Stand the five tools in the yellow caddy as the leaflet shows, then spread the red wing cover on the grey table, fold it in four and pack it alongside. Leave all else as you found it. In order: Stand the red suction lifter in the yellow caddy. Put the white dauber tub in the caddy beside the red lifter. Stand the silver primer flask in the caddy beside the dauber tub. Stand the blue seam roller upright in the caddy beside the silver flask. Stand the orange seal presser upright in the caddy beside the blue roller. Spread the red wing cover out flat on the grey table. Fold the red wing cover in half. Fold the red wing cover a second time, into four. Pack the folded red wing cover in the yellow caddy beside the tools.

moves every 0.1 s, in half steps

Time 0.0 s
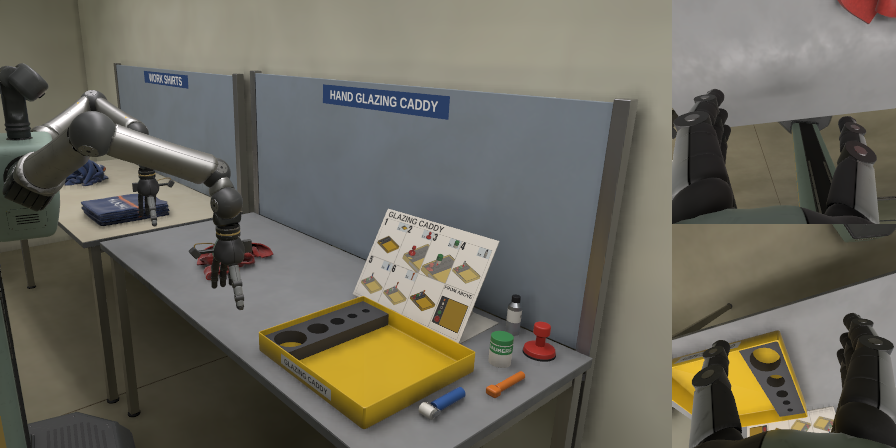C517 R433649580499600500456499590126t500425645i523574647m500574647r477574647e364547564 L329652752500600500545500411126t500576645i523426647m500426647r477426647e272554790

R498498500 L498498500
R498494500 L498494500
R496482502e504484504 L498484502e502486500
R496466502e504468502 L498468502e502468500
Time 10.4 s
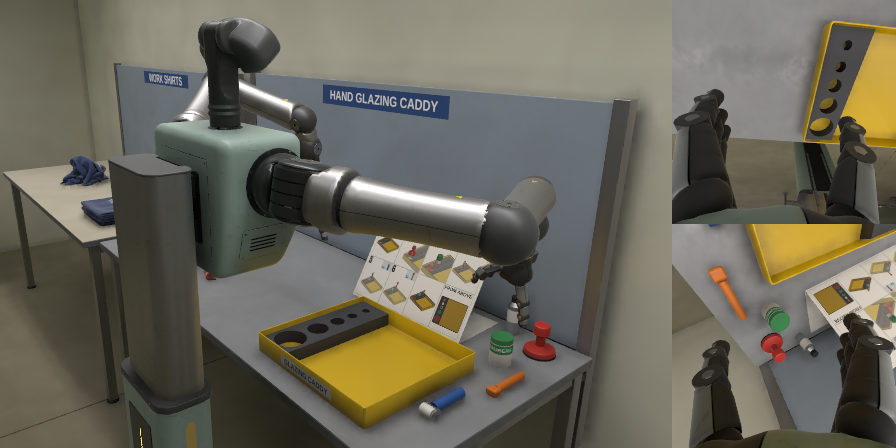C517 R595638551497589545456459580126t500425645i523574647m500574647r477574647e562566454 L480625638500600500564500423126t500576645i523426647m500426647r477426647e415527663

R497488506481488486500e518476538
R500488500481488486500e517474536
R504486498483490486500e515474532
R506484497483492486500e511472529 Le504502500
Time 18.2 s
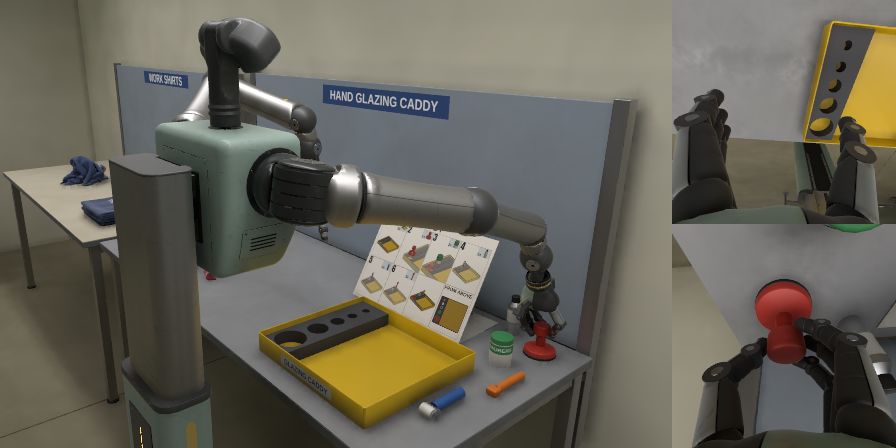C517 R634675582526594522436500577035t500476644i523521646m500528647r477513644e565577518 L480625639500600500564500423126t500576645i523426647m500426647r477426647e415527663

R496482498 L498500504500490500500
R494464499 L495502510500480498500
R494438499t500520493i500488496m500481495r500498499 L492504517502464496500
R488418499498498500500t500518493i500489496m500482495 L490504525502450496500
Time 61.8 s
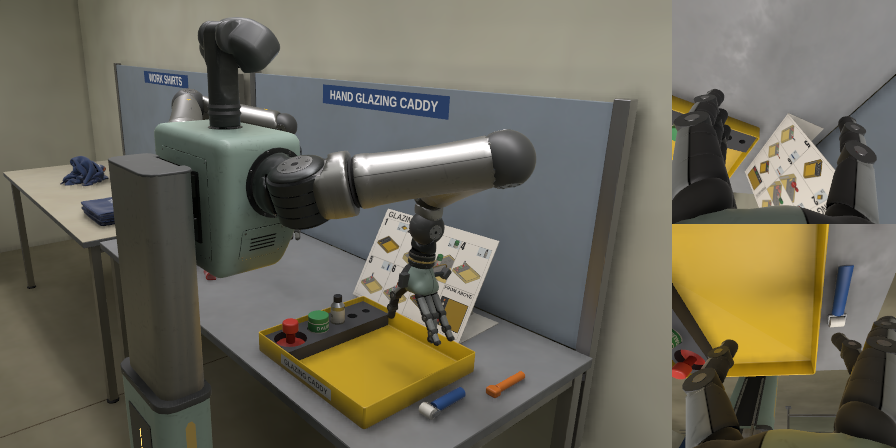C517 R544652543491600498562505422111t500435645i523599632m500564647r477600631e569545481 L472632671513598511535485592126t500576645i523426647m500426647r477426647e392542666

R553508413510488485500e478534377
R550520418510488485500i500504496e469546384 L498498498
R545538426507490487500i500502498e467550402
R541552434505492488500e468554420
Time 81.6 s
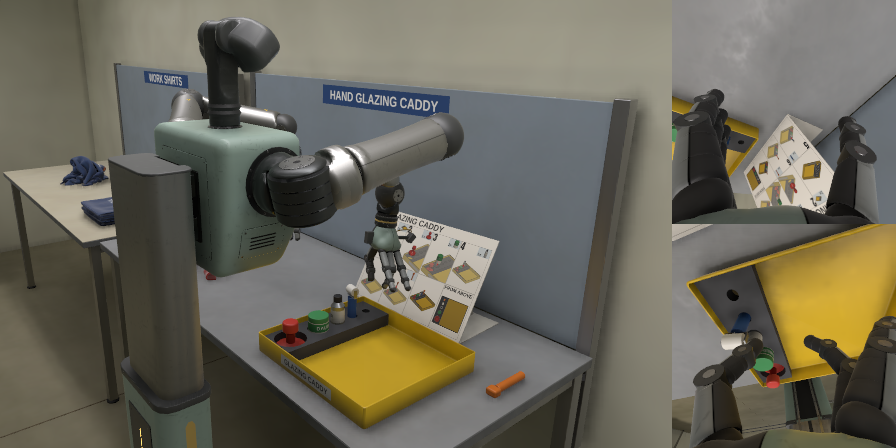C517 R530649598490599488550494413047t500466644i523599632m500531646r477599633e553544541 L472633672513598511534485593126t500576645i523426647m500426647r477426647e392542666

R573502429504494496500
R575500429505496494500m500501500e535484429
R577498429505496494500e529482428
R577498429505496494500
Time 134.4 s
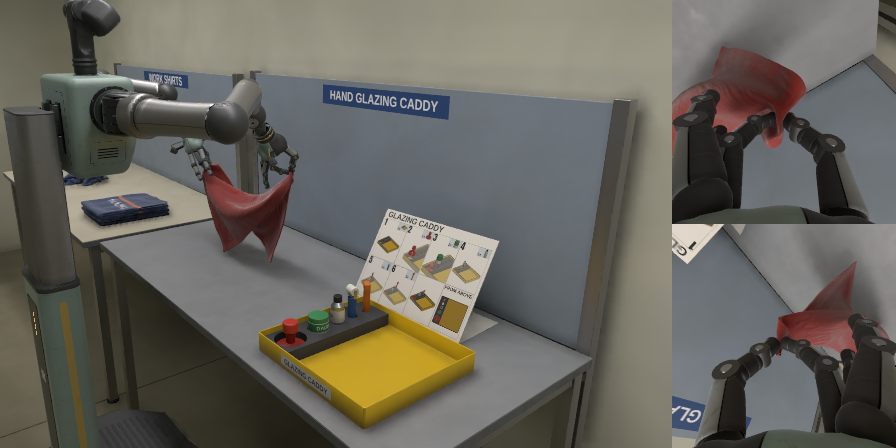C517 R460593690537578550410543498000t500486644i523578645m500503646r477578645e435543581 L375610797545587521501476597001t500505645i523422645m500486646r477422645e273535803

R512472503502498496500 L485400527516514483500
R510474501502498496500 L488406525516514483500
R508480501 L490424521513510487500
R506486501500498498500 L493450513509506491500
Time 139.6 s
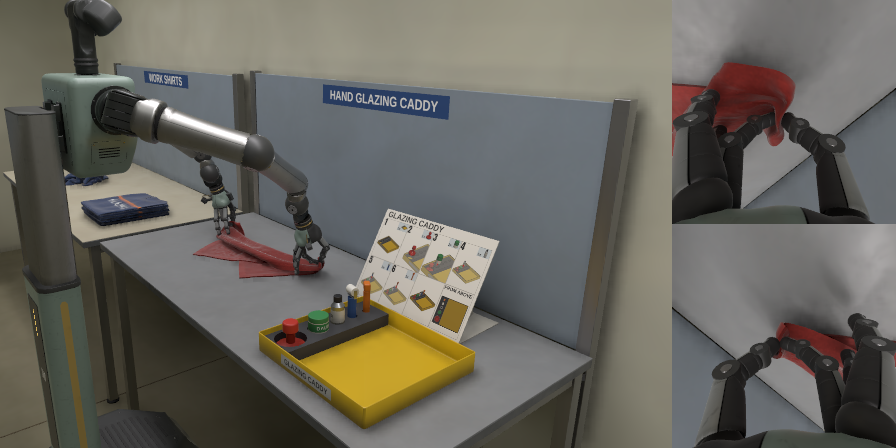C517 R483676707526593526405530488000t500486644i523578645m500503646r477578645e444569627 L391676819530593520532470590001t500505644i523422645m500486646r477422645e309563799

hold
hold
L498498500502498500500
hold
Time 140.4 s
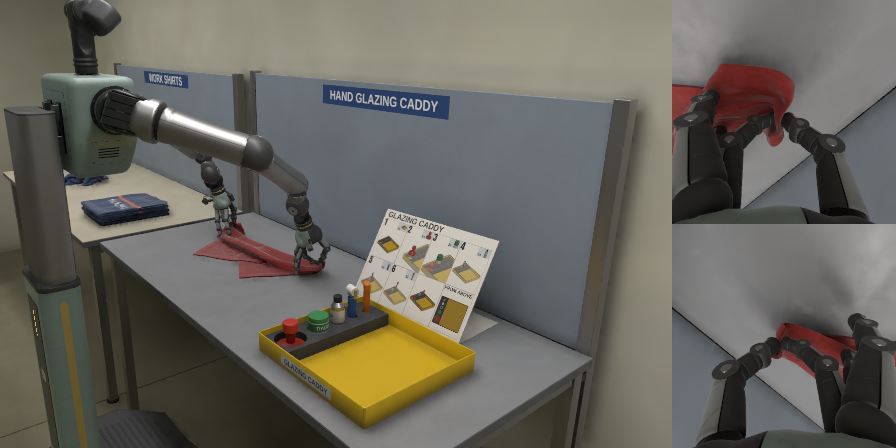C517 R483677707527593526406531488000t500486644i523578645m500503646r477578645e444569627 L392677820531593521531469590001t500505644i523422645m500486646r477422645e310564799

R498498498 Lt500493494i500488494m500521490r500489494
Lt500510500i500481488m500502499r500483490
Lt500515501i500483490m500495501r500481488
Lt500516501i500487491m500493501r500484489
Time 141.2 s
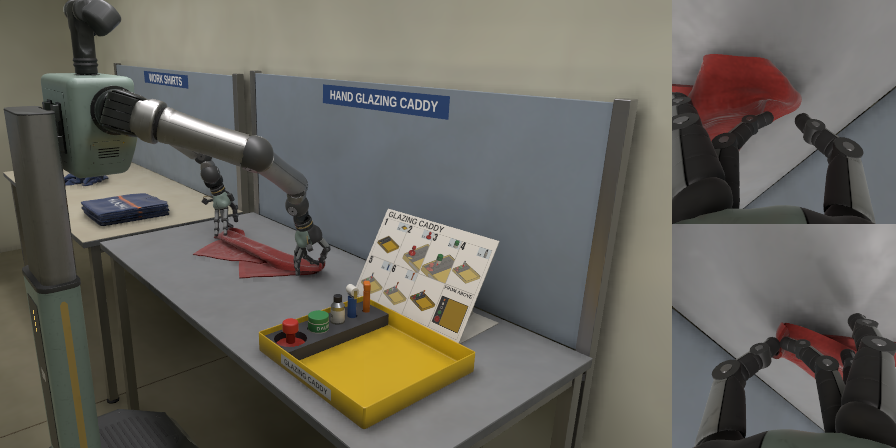C517 R483677707527593526406531488000t500486644i523578645m500503646r477578645e444569627 L392677820531593521531469590024t500522645i523400631m500480647r477398630e310564799

L498484498t500505500m500494500
L496472496t500506500
L493462489498500502500
L487460473496502504500
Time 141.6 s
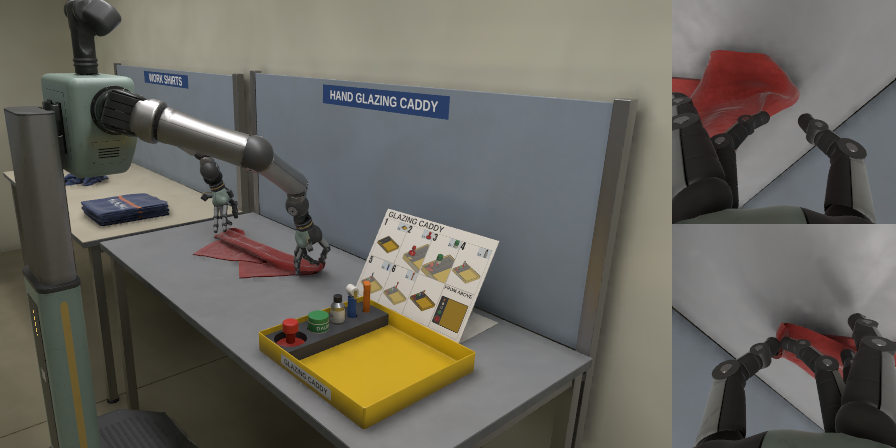C517 R483677707527593526406531488000t500486644i523578645m500503646r477578645e444569627 L391673819531593521531469590033t500526645i523399631m500475647r477398629e308561800

L479468448495502508500
L471478429493502511500
L466488414493502513500e512488499
L465494408490500515500
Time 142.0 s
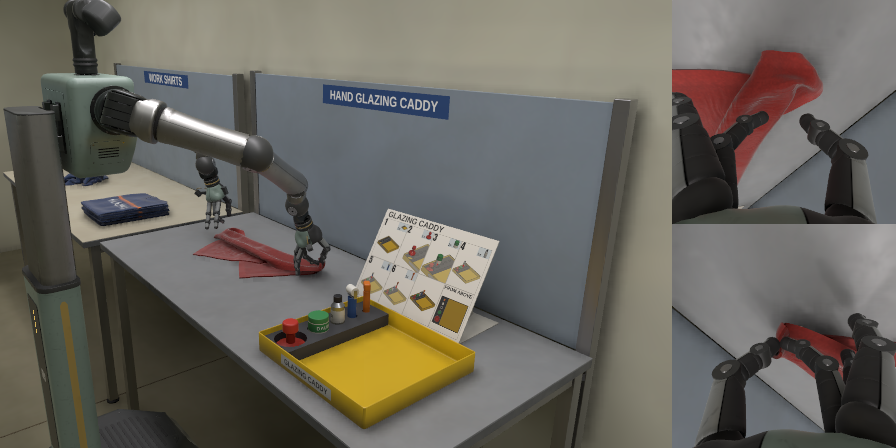C517 R483677707527593526406531488000t500486644i523578645m500503646r477578645e444569627 L386667804524596516535476591036t500528645i523399631m500474647r477398629e306557801

L465496406490502515500
L463498406490502515500
L463498406490502515500
L463500406490502515500
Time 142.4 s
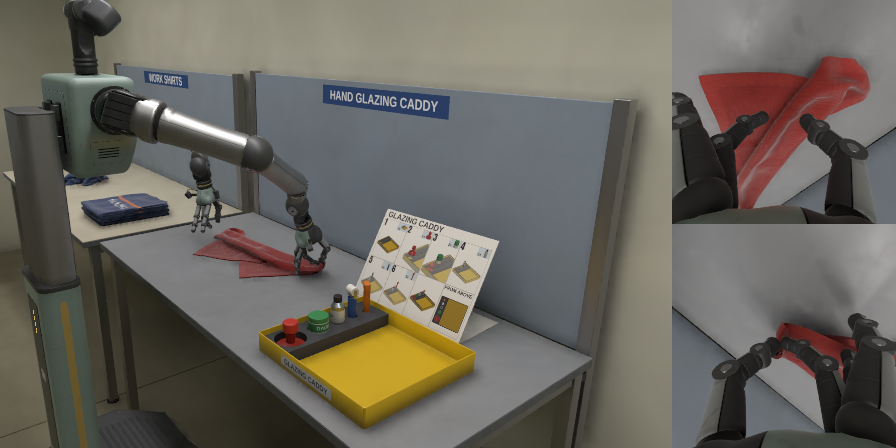C517 R483677707527593526406531488000t500486644i523578645m500503646r477578645e444569627 L378667784513599509538487592036t500528645i523399631m500474647r477398629e309557800

L463504408491502513500e531506489
L466512414491502513500
L469522423491502513500
L476526437493500509500
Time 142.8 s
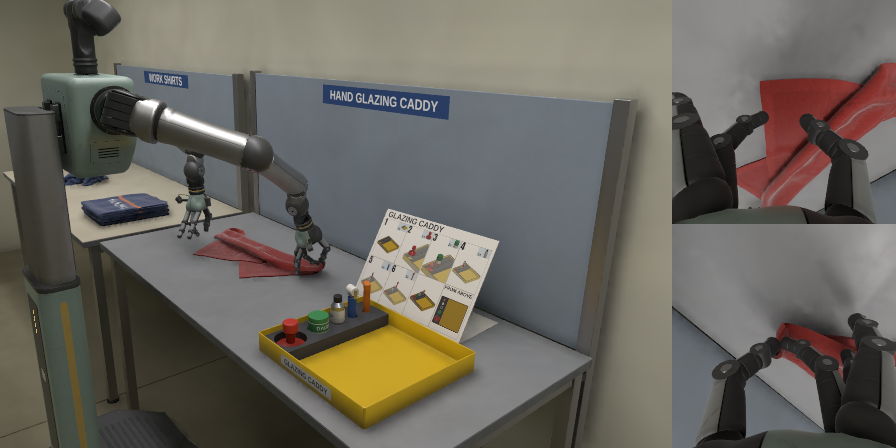C517 R483677707527593526406531488000t500486644i523578645m500503646r477578645e444569627 L372669766505600503540495592036t500528645i523399631m500474647r477398629e315560798

L482522458495500506500
L490512477498500504500
L493504489
hold
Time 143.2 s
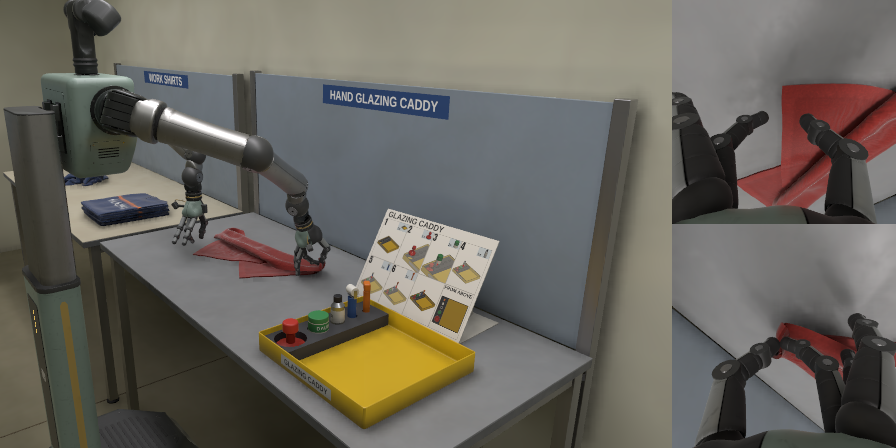C517 R483677707527593526406531488000t500486644i523578645m500503646r477578645e444569627 L369673758500600500540500592036t500528645i523399631m500474647r477398629e318564796

hold
hold
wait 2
L500500502
hold
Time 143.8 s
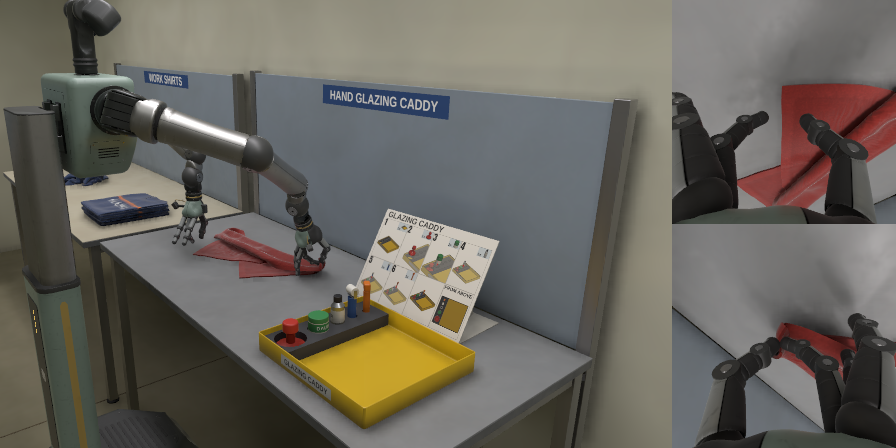C517 R483677707527593526406531488000t500486644i523578645m500503646r477578645e444569627 L369673759500600500540500592036t500528645i523399631m500474647r477398629e318564796

hold
hold
L500506504500496500500
L503516510500490500500
L503526514500486500500
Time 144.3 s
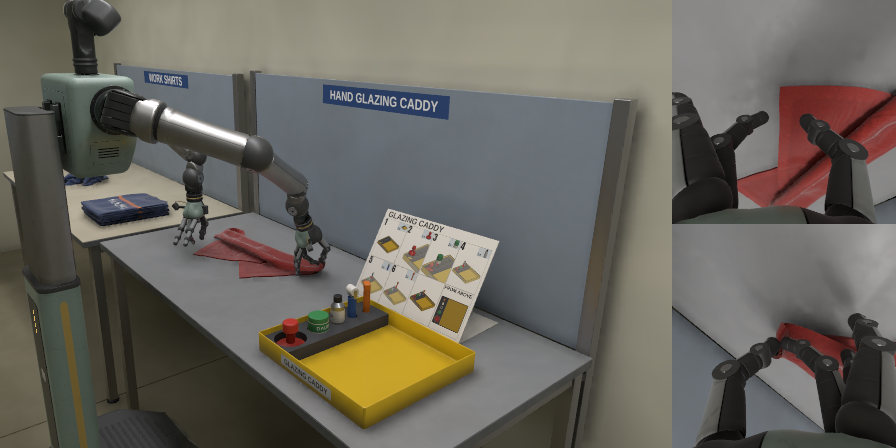C517 R483677707527593526406531488000t500486644i523578645m500503646r477578645e444569627 L369675760500600500536500593036t500528645i523399631m500474647r477398629e318565796

L501534512500488500500
L499538508500492500500
L500536502
L498532500
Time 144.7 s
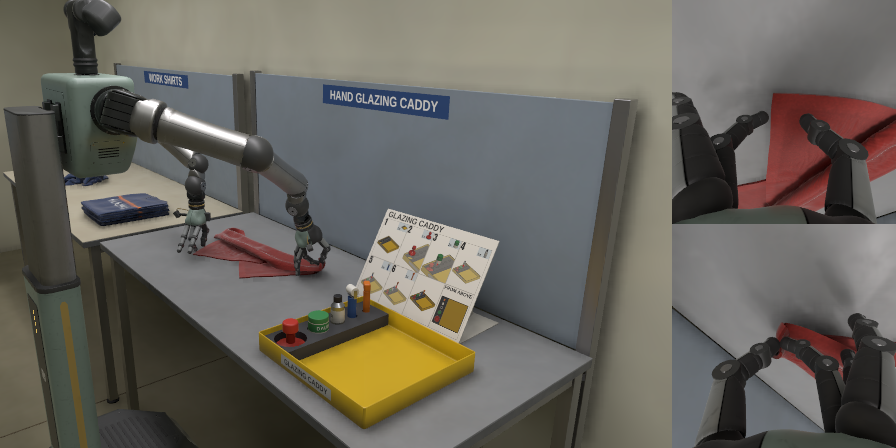C517 R483677707527593526406531488000t500486644i523578645m500503646r477578645e444569627 L370682762500600500530500595036t500528645i523399631m500474647r477398629e318569794

L498528500
L498520500
L498512500
L498506498
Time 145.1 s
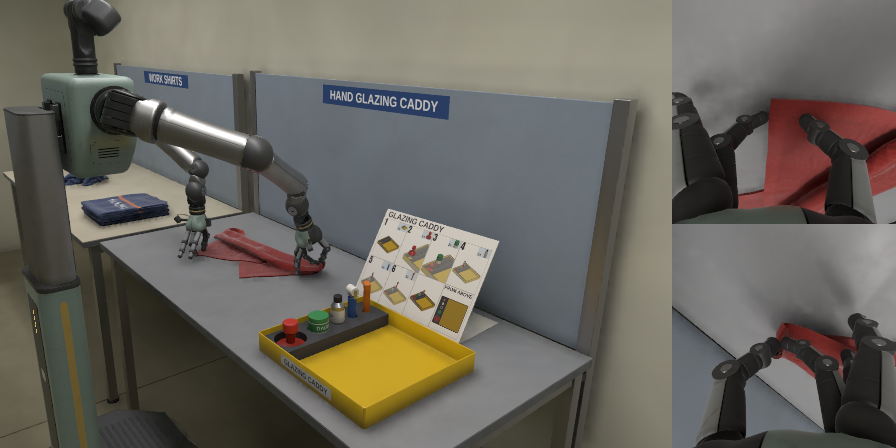C517 R483677707527593526406531488000t500486644i523578645m500503646r477578645e444569627 L370687762500600500530500595035t500527644i523399631m500474647r477398629e319572793

hold
L496504498498500500500
Lt500501501
hold
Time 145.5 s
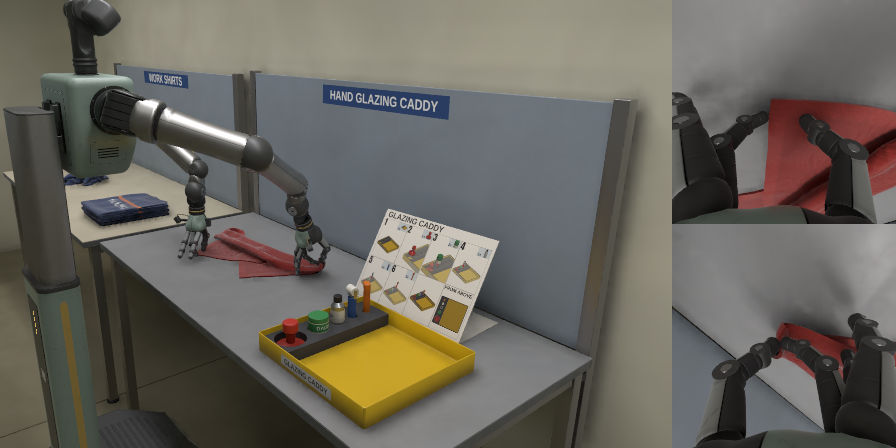C517 R483677707527593526406531488000t500486644i523578645m500503646r477578645e444569627 L370687762500600500530499595035t500527645i523399631m500474647r477398629e318572793

hold
L498502498t500500501i500498498m500502500
Lt500496501m500505500
Lt500496500
Lt500495500m500505500
Lt500495500m500505500
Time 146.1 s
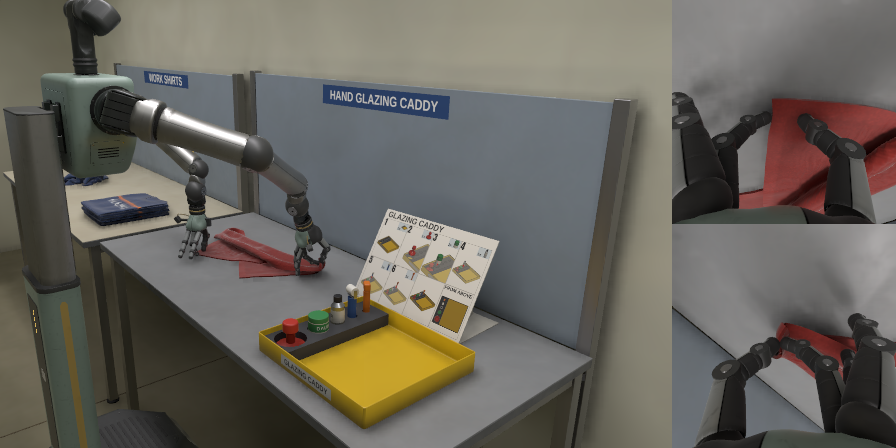C517 R483677707527593526406531488000t500486644i523578645m500503646r477578645e444569627 L370687762500600500530499595029t500525645i523400632m500478647r477398629e318572793

Lt500495500m500505500
Lt500495500m500505500
Lt500495500m500506500
Lt500495500m500506500
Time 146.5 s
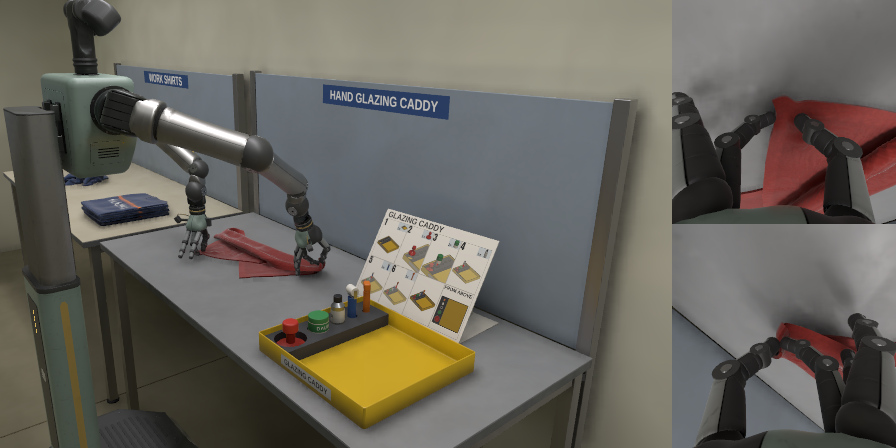C517 R483677707527593526406531488000t500486644i523578645m500503646r477578645e444569627 L370687762500600500530500595021t500521645i523400632m500483647r477398629e319572793

Lm500506500
Lt500496500m500506499
Lt500496500m500506499
Lt500496500m500506499
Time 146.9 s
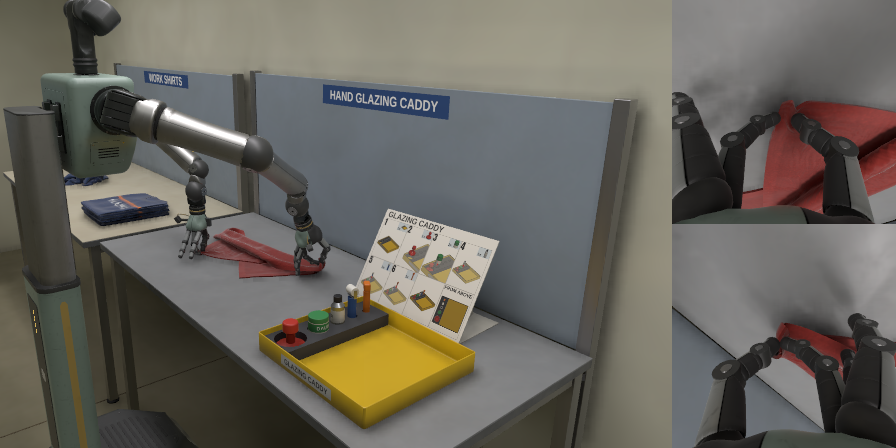C517 R483677707527593526406531488000t500486644i523578645m500503646r477578645e444569627 L370687762500600500530500595010t500517645i523400632m500489647r477398629e318572793

Lt500496500m500505500
Lt500496500m500505500
Lt500496501m500506500
Lt500496500m500506499
Lt500501500m500507499
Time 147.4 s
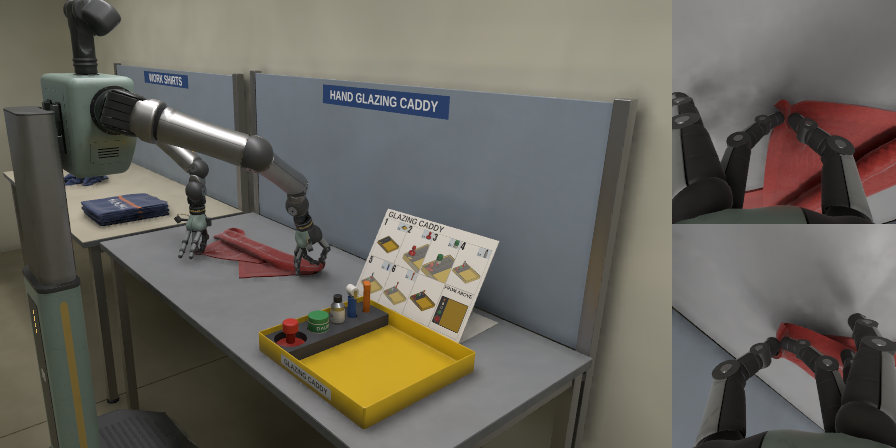C517 R483677707527593526406531488000t500486644i523578645m500503646r477578645e444569627 L370687762500600500530500595002t500514645i523400632m500494648r477398629e318572793

L494504497t500490496i500499499m500517492r500502502
Lt500480491i500501501m500531481r500505504
Lt500472485i500505504m500539470r500506505
Li500506505r500506505
Li500507505r500506505
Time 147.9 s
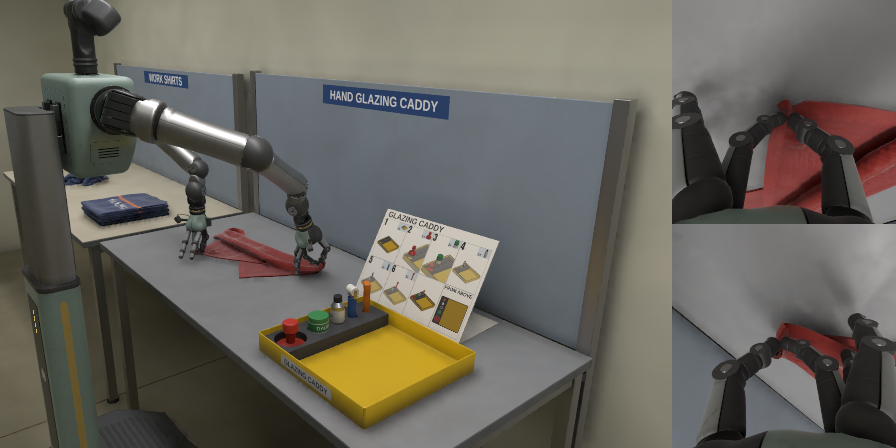C517 R483677707527593526406531488000t500486644i523578645m500503646r477578645e444569627 L370687762500600500530500595000t500513645i523405636m500495647r477403634e318572793

Li500506504r500506505
Li500505503r500507505
L494502497i500506504r500507504
R498492500 L494496497i500506504r500506504
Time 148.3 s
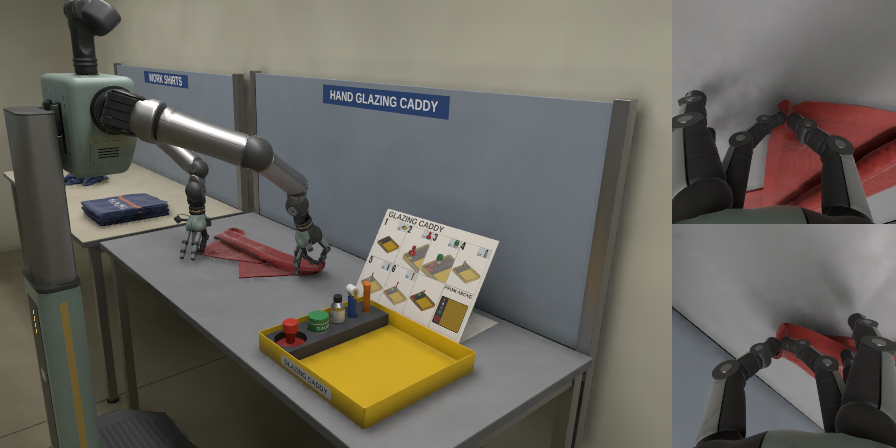C517 R483677707527593526406531488000t500486644i523578645m500503646r477578645e444569627 L370687762500600500530500595000t500513645i523412640m500495647r477412640e318572793

R498484500 L494488499i500506503r500506504
R498470498 L496474504500500498500i500503501r500507504e501480506
R496458496 L499456508502502496500i500501501r500504502e497470512
R493446493500498498500 L500438518507502493500i500503502
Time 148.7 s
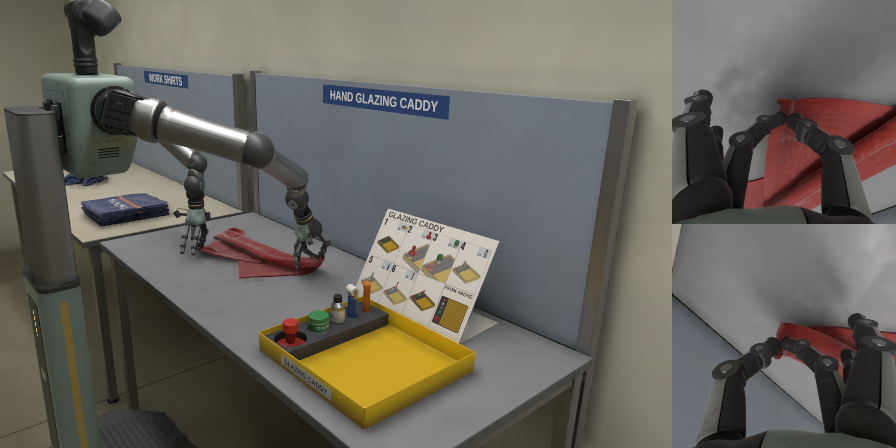C517 R483670707527593526406531488000t500486644i523578645m500503646r477578645e445566625 L370680763502600501531498595000t500513645i523415642m500495647r477418644e317568795

R491438491 L501424530511504489500i500504502r500501500
R491432487498498496500 L500414540513504487500i500499499r500502501
R491428487498496496500 L501410546514506485500i500498499r500503501
R489426487498496496500 L503408549516506483500i500501500r500503501
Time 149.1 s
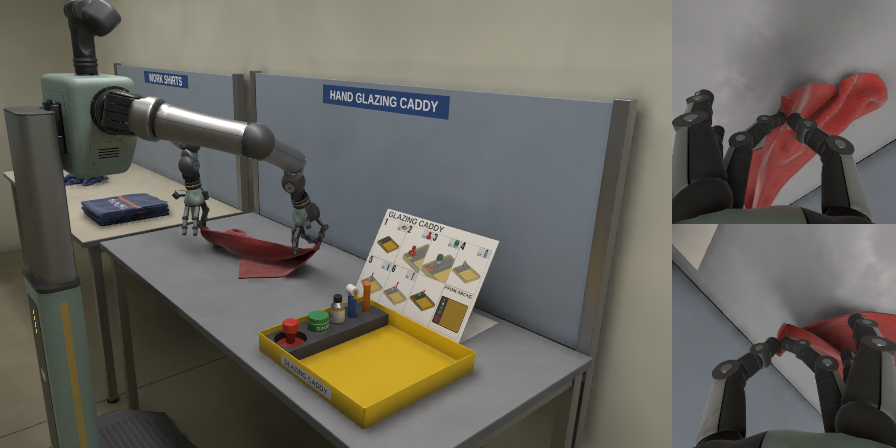C517 R482657705529592527407534486000t500486644i523578645m500503646r477578645e446560618 L371664771512599510533487593000t500513645i523417643m500495647r477419644e309557800

R491428485498496496500 L501410546516506483500i500502501e456444518
R491428485498496496500 L503410547516506481500i500501500r500502501
R491428487498496496500 L503410547516506483500i500501500
R493428489501498494500 L505412549516506483500
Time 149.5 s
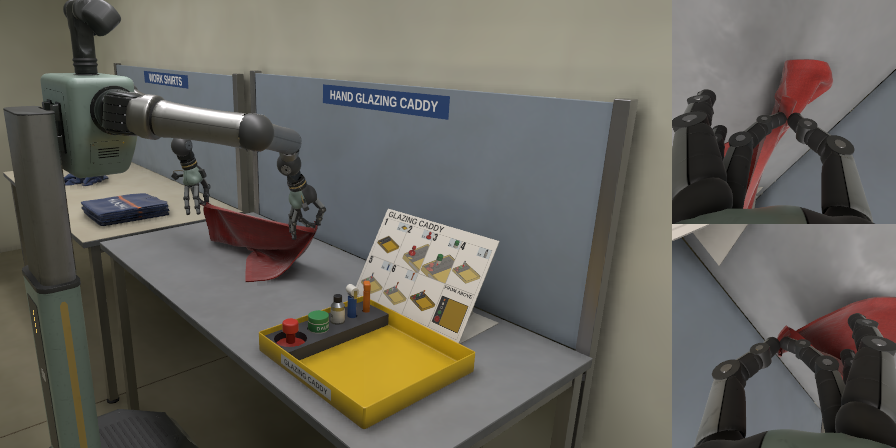C517 R480639702532591527409537483000t500487644i523578645m500503646r477578645e446553612 L373641783527594522535470589000t500513645i523419644m500496647r477422645e297546804

R497426492501498494500 L511412551516506483500i500503501
R502426500501496492500 L519416550513506487500i500503501
R509424511503496490500 L529418551513504489500
R514424517505498488500 L535424554513504489500e492468499
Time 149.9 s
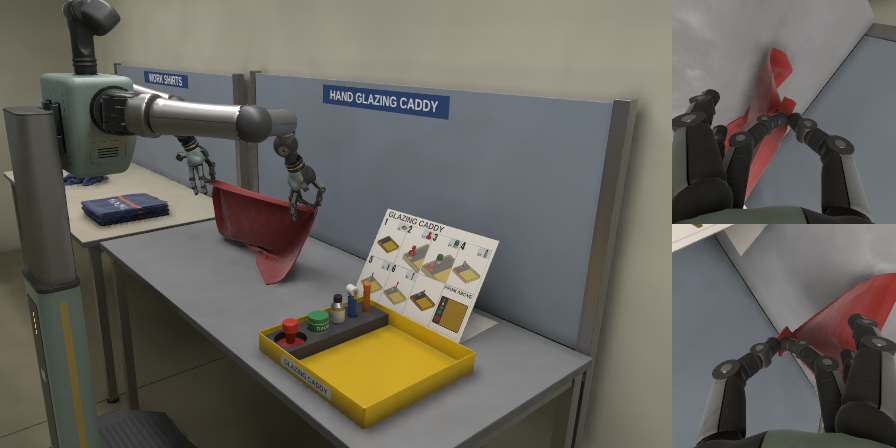C517 R481623703537588530412543481000t500487644i523578645m500503646r477578645e446547609 L378623795537588530535457583000t500513645i523422645m500496647r477422645e289539804

R518424520507498487500 L541424554511504489500
R518422522507498487500e503472506 L541422554511504491500
R516422522507498487500e501470508 L541424554513502491500
R516420522507498487500 L543422554513502489500
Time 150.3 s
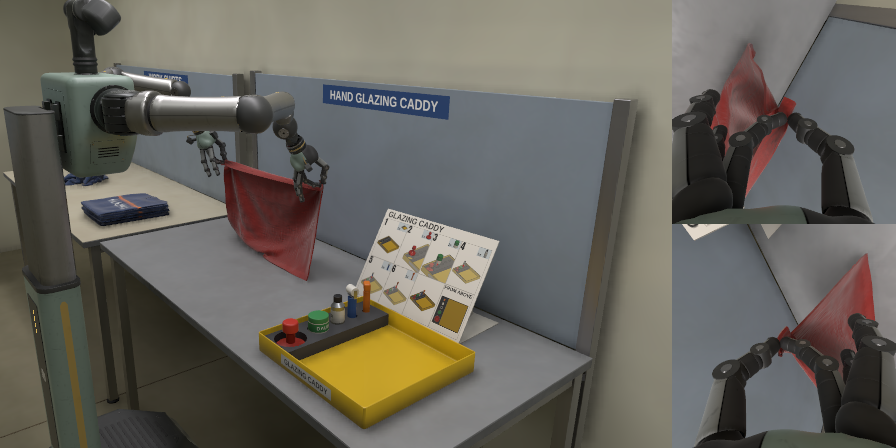C517 R485608708543583535416551482000t500487644i523578645m500503646r477578645e446541609 L387608805543583535534449579000t500513645i523422645m500496647r477422645e288533804

R516422522507498487500 L541424554513504489500
R516422522507498487500 L541422554513504491500
R516424522507496487500 L541424554511504491500m500538472
R516426522507498487500 L541426550511504489500e513476495
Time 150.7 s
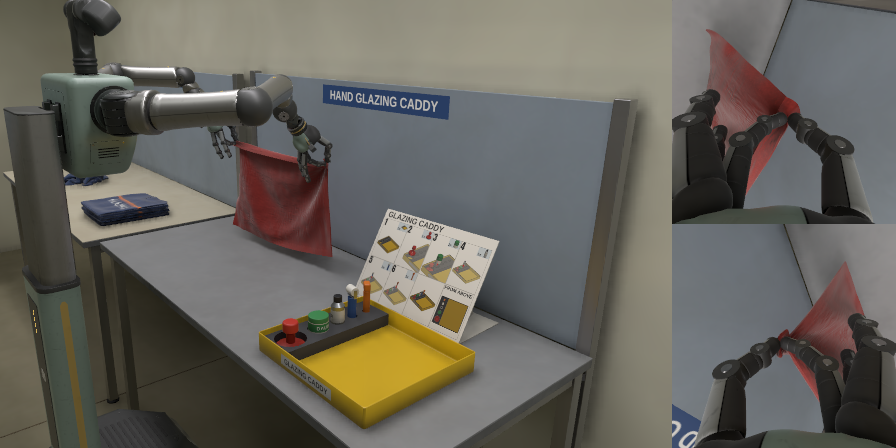C517 R489590714551576541422561483000t500487644i523578645m500503646r477578645e446536610 L398589819551576541532439573000t500514645i523422645m500496647r477422645e288529803

R514432519507498487500 L536434546511502491500
R511448513505498490500 L525448537509502493500
R507466507503500494500 L516466524507502495500
R504484502 L507484513
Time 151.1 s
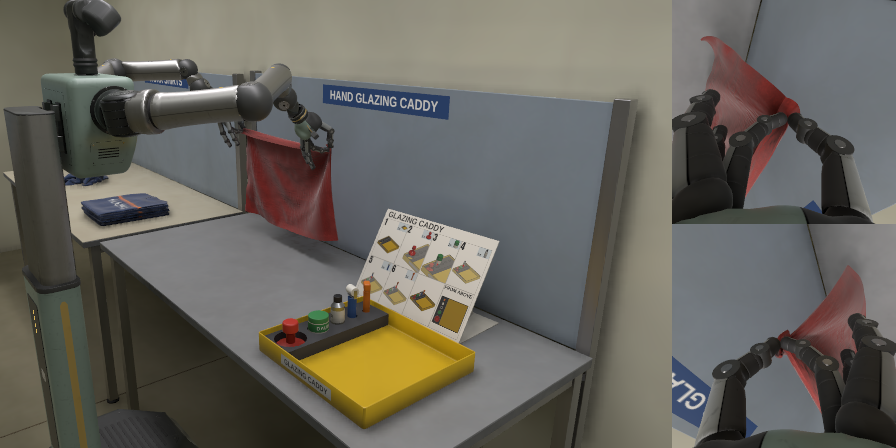C517 R491580717554571544426566485000t500487644i523578645m500503646r477578645e446533611 L403580826555571544531434568000t500514645i523422645m500496647r477422645e289525802

hold
hold
R500498496 L498500498
hold
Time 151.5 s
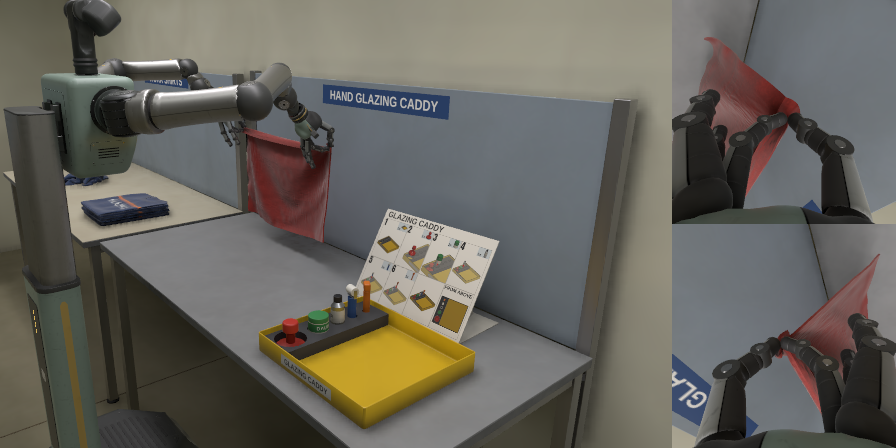C517 R491580717554571544426566485000t500487644i523578645m500503646r477578645e446533611 L403579826555571544531434568000t500514645i523422645m500496647r477422645e290525802

hold
hold
hold
hold
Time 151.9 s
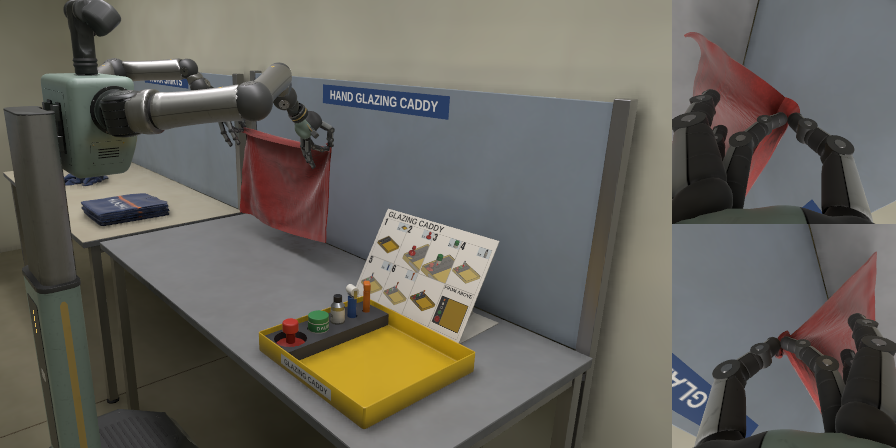C517 R491579717554571544426566485000t500487644i523578645m500503646r477578645e446533611 L403579826555571544530434568000t500514645i523422645m500496647r477422645e290525802

hold
R498516496 L494516497498498502500
R495534493500502502500 L490536495496496502500
R489558487499504506500e502518498 L485560488494496503500
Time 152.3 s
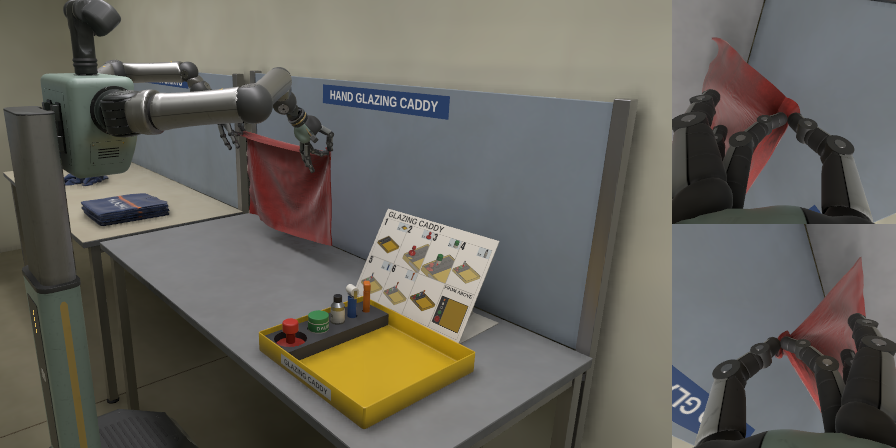C517 R490583716554572544426565485000t500487644i523578645m500503646r477578645e446534611 L403583825554572544530435570000t500514645i523422645m500496647r477422645e290526803

R482574482499504508500e501522492 L476576482491494505500
R469578471497504508500 L463578472491494505500
R456572461497506508500 L451574463491496505500
R448564457497506508500 L444566458492496503500
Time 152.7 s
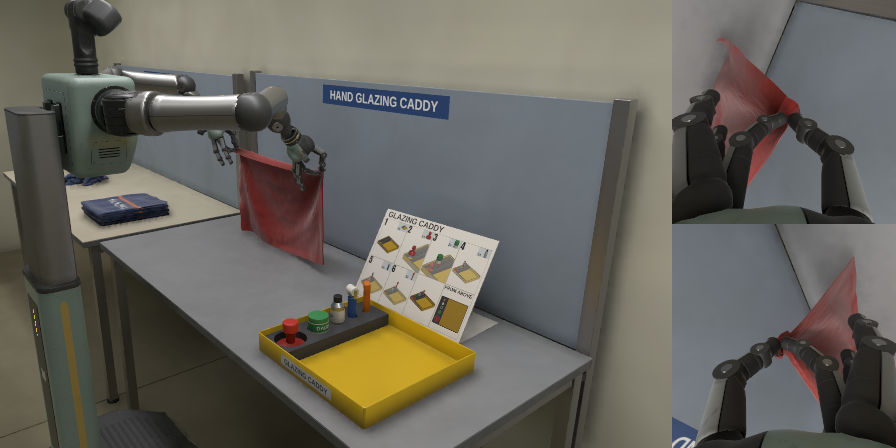C517 R483600710551576541421560487000t500487644i523578645m500503646r477578645e445539607 L395600818550576540530441575000t500514645i523422645m500496647r477422645e287532804

R444562452497504510500 L440562454493496505500
R444562452497504510500 L440562454493496505500
R445566450495502510500 L440566454491496507500e478518500
R443570450491500511500 L438570452491498511500e486518501
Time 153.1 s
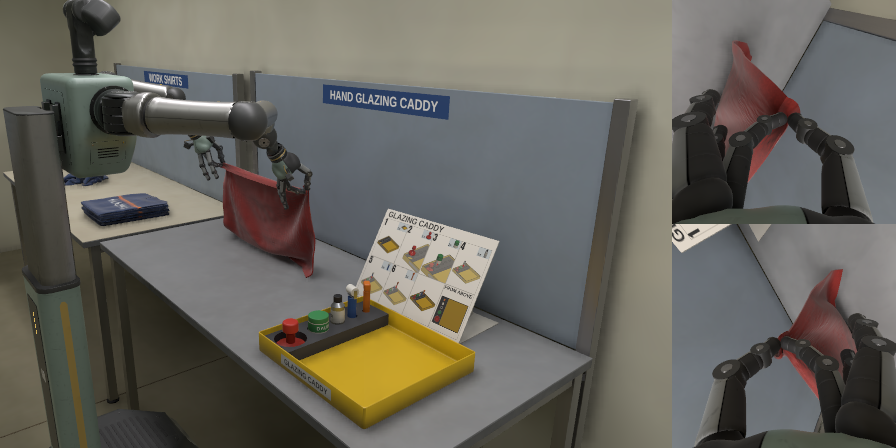C517 R470614700546580538417554486000t500487644i523578645m500503646r477578645e444544600 L382614808546581537531446579000t500514645i523422645m500496647r477422645e281537804

R441572450489500511500 L437572450491500513500e486520499
R439574448489500511500 L433574449491502513500e484522500
R435576445489498513500 L431574447491502513500
R435574445489498513500 L431576447489502513500
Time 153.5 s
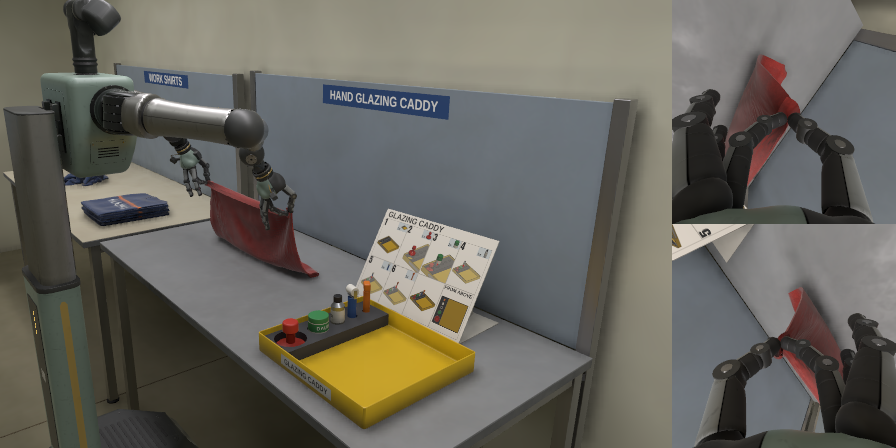C517 R459628691540586533414547482000t500487644i523578645m500503646r477578645e442548595 L370628799540586532536453581000t500514645i523422645m500496647r477422645e277541804

R435576445489498513500 L433576447488502515500
R437576448489498511500 L435574449490502515500
R437578446489498511500e493520491 L433576447490502515500
R437576448489498513500 L433576447491502513500
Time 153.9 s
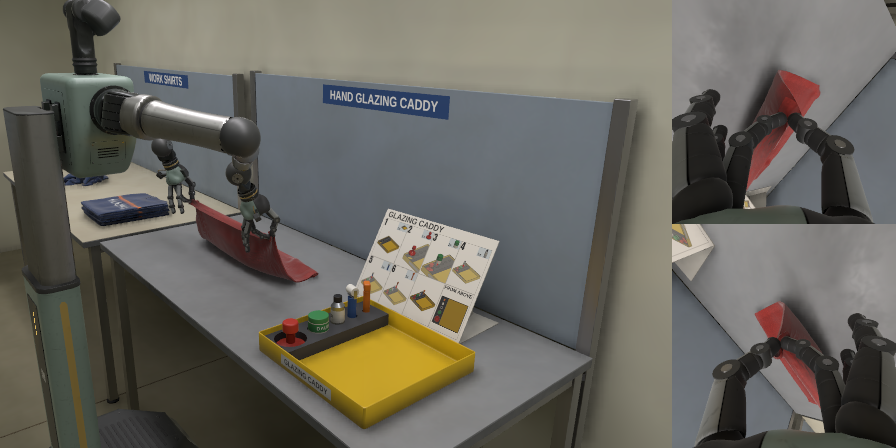C517 R443646678531592525410536476000t500487644i523578645m500503646r477578645e440553592 L355646786530592524542465584000t500513645i523422645m500496647r477422645e274548804

R437574448489498513500 L433574447491502513500e496528498
R435576445487496513500 L431576447490504515500e502526498
R435576445487496513500 L433574447490504515500m500538471e504530496
R437576446489498513500 L435574445491502513500e502534496
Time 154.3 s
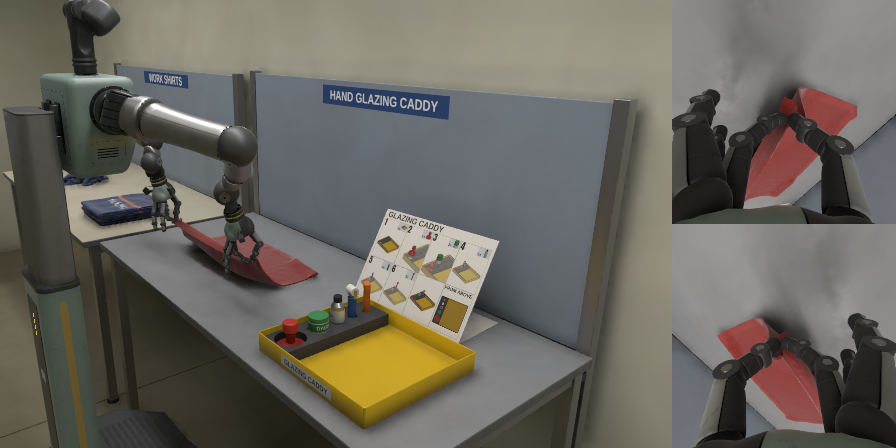C517 R429662667521596518408526471000t500487644i523578645m500503646r477578645e439558590 L341662775521596517547475584000t500513645i523422645m500496647r477422645e274554803

R437574448489498511500 L435574447491502513500e505536494
R439570448489496511500 L435570449491504513500e503534494
R441564450489496511500 L438562452491504513500e505532494
R444556452489494511500 L440554454491506513500e505528494
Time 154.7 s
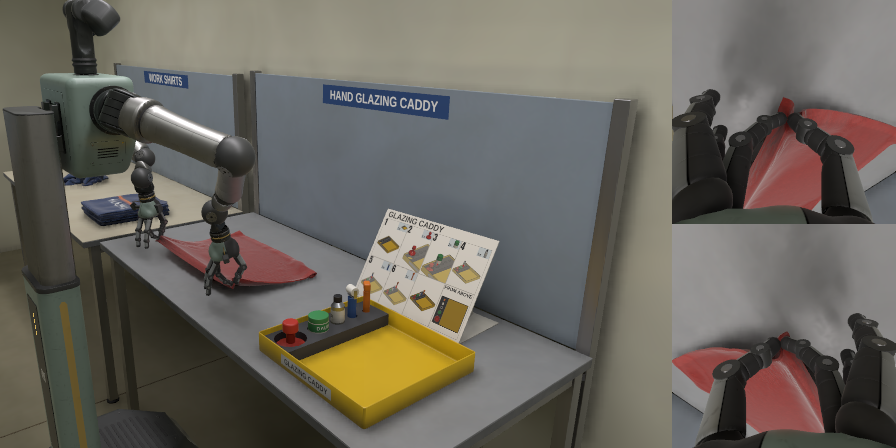C517 R418675658514598511407517468000t500487644i523578645m500503646r477578645e437564590 L330674765513598511551483585000t500513645i523422645m500496647r477422645e274561802

R448548457491492511500 L446546457491508511500e493532491
R452542459491492509500 L450542459493508509500e485534490
R456538461491492507500 L453538463493508509500
R467528471493494505500 L463528472495506508500
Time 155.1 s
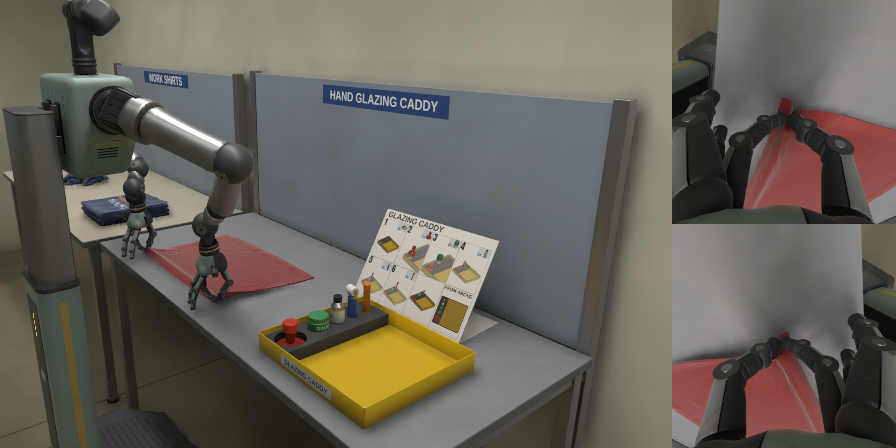C517 R408684649507600505408509461000t500487644i523578645m500503646r477578645e436569590 L320683757507600505557492582000t500513645i523422645m500496647r477422645e272567800

R478518482495496506500 L476518482495504506500
R489510489 L487510491
hold
L496500498
hold
